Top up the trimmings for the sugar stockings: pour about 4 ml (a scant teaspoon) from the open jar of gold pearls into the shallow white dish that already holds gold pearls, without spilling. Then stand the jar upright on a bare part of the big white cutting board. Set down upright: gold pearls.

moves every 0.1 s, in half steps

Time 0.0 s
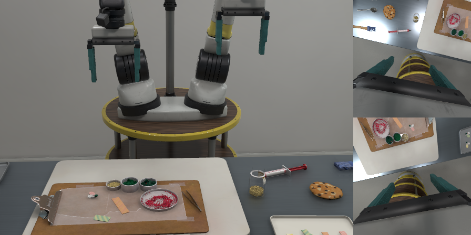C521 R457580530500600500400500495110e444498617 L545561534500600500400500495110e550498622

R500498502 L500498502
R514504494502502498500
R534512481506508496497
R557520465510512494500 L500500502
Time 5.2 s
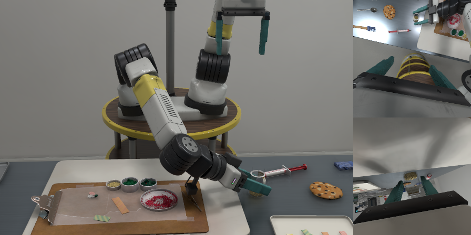C521 R557637484579550534461499592054e472569536 L545561534500600500400500495110e550498622

hold
hold
R500498502500500500460
hold
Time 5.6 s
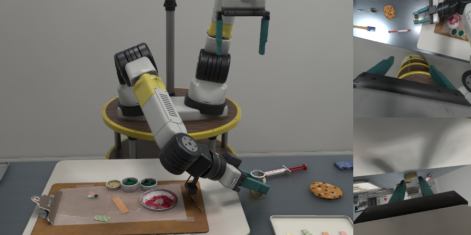C521 R557637484579550534461500592040e472569536 L545561534500600500400500495110e550498622

hold
hold
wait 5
R498498504
R498496506
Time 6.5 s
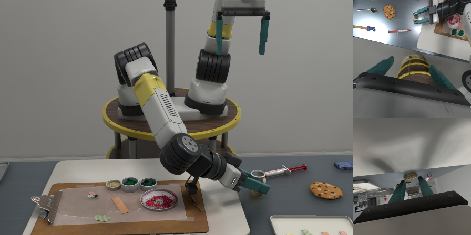C521 R557637484579550534461500592040e472569536 L545561534500600500400500495110e550498622

hold
hold
R498496502
R496484502
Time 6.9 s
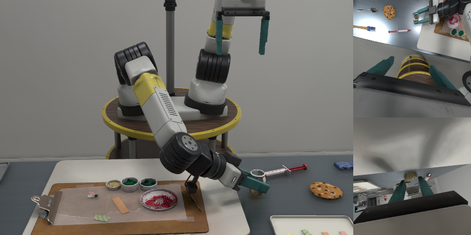C521 R556637484579550534461500592040e471568537 L545561534500600500400500495110e550498622

R490468502500502500500
R472450503498506506500
R450438503496510512500
R428442503494514522500
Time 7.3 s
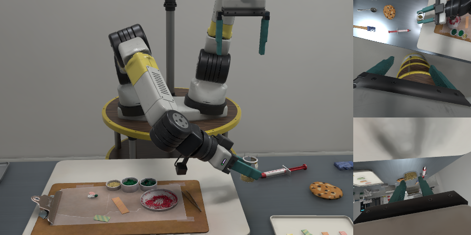C521 R551627484579554529465500594040e467556540 L545561534500600500400500495110e550498622

R414454502491514528500
R406464502489514532500
R400474502491514534500
R394480504493512532500
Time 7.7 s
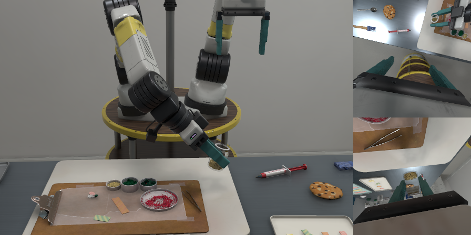C521 R527619484565575515478500597040e462536552 L545561534500600500400500495110e550498622

R390484504493512532500
R390488504493512532500
R390492504495512534500
R390498504497512534500
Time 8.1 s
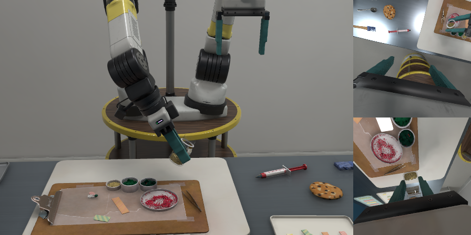C521 R503616484546588506487500599040e459525561 L545561534500600500400500495110e550498622

R388502504497512534500
R388506506497512534500
R390506506497512534500
R394510504499512536500
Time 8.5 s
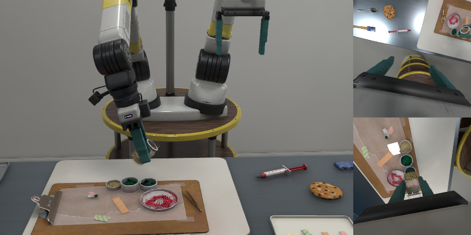C521 R481618485526596501496500600040e459520567 L545561534500600500400500495110e550498622

R398514504499512536500
R404518506501512536500
R410520506501512536500
R422524504501512536500
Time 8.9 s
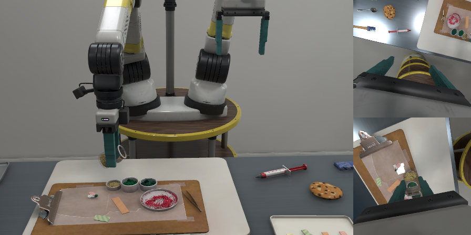C521 R457622486497600500506500600040e462519567 L545561534500600500400500495110e550498622

R430526505503510536500
R438530505503508538500
R450532505503506536500
R464530505503502534500
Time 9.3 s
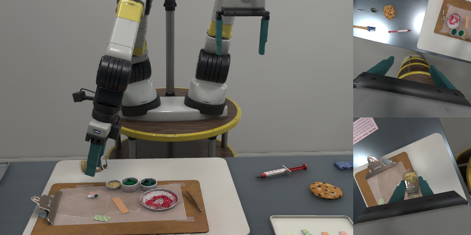C521 R445629486471596503512500599040e470523564 L545561534500600500400500495110e550498622

R476528504503500530500
R488520502504500520500
R496512502502500512500
R498504502500500506500
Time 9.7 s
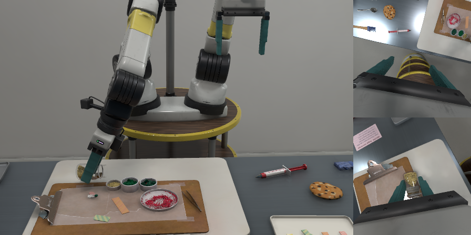C521 R442633487458591505512500599040e478528560 L545561534500600500400500495110e550498622

hold
hold
hold
hold
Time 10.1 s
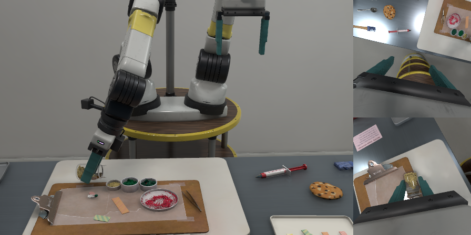C521 R442633486458591505512500599040e478528560 L545561534500600500400500495110e550498622

R500500502
hold
R500500502
hold
hold
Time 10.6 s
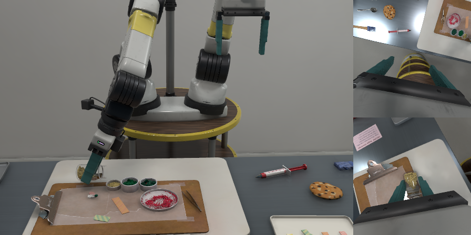C521 R442633486458591505512500599040e478529560 L545561534500600500400500495110e550498622

R504506502502500512500
R508510502504500524500
R508504502503500528500
R504494502501500526500
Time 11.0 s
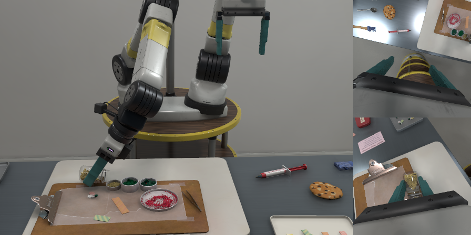C521 R444634486444583507512500599040e487534559 L545561534500600500400500495110e550498622

R502488502503500526500
R500488502503500526500
R500492502502500520500
R500494502502500512500
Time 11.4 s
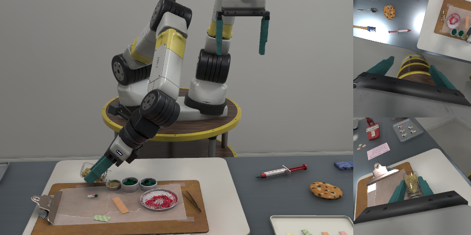C521 R444632486431572509513500599040e496540558 L545561534500600500400500495110e550498622

R500496502502500506500
hold
hold
R498498502
